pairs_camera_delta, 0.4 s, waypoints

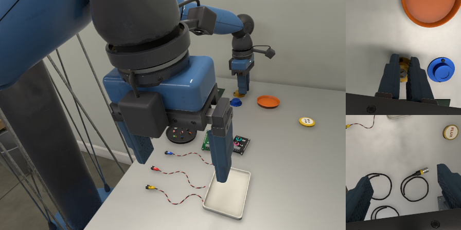R 9 51 284, 21 77 60, 89 10 -44, 94. L 261 -96 868, 18 84 51, -54 52 -66, 15. Base. Camera 469, -8 -81 -57

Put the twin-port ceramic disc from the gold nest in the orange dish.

R: position x=+0 y=+0 z=+0 | L: position x=-1 y=-1 z=+2 rotation rx=-0.1 ry=+0.0 rz=+0.0 | base forward=+0 left=+0 turn_left=-0.1
